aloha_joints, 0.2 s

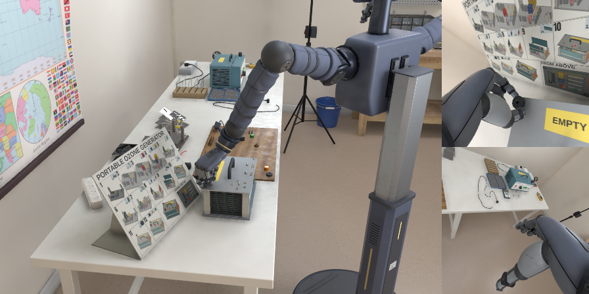R joints 40 123 -11 118 118 -70 19, 361 -411 545, 0 0 -100, 100 0 0, 96, tips 15 -12 123, 21 106 124, 4 106 125, -13 107 122, -28 104 102. L joints 33 113 -93 113 -153 42 -48, 199 658 132, 0 0 -100, -18 -98 0, 10, tips 16 -31 124, 15 -66 125, 6 -45 62, -10 -43 56, -22 -42 51. Torso joints 920. Base. Camera -927 1446 909, 72 -55 -42, -60 -80 0
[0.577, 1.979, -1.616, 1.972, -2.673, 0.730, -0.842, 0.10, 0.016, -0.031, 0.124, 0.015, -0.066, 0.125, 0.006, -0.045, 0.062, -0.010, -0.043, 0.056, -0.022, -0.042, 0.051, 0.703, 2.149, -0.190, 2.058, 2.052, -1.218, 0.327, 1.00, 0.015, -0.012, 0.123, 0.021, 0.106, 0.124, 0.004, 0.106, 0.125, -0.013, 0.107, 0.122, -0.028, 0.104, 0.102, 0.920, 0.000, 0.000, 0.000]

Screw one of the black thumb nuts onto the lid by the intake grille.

[0.578, 1.928, -1.537, 1.949, -2.445, 0.917, -0.791, 0.12, 0.016, -0.028, 0.124, 0.015, -0.068, 0.125, 0.006, -0.044, 0.063, -0.010, -0.043, 0.056, -0.022, -0.042, 0.051, 0.697, 2.149, -0.185, 2.058, 2.052, -1.217, 0.329, 1.00, 0.015, -0.012, 0.123, 0.021, 0.106, 0.124, 0.004, 0.106, 0.125, -0.013, 0.107, 0.122, -0.028, 0.104, 0.102, 0.919, 0.000, 0.000, 0.000]
